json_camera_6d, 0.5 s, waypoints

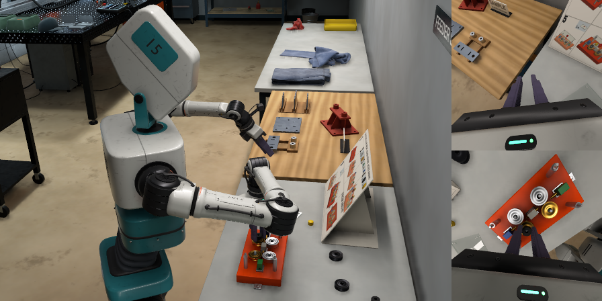R 110 286 1714, 3 90 43, -87 24 -44, 24. L 173 4 2087, 53 61 59, 49 35 -80, 25. Base. Camera 1059, -3 -90 -43
{"right": {"position": [0.110, 0.286, 1.714], "rotation": [0.500, 0.356, -0.790, -0.866, 0.239, -0.440], "gripper": 0.024}, "left": {"position": [0.173, 0.004, 2.087], "rotation": [0.692, -0.713, 0.113, 0.492, 0.352, -0.796], "gripper": 0.025}, "base": [0.000, 0.000, 0.000]}

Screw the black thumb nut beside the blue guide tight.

{"right": {"position": [0.110, 0.285, 1.713], "rotation": [0.551, 0.341, -0.762, -0.834, 0.260, -0.487], "gripper": 0.039}, "left": {"position": [0.173, 0.004, 2.087], "rotation": [0.692, -0.713, 0.113, 0.492, 0.352, -0.797], "gripper": 0.025}, "base": [0.000, 0.000, 0.000]}
